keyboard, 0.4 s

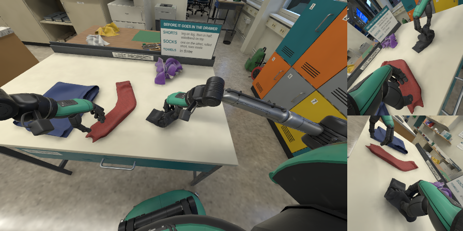R 18 388 305, -5 100 4, -78 -7 62, 5, tips 18 45 123, 20 66 125, 4 64 125, -13 60 122, -28 62 109. L -271 374 238, 1 100 0, -53 0 -85, 36, tips 15 -21 124, 21 -72 125, 4 -73 125, -13 -73 121, -28 -74 109. Base. Head -17 41. Camera 1226, 5 79 62, 100 -6 0

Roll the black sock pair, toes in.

R> d41 r1 w1 q7 l1 x5 L> x1
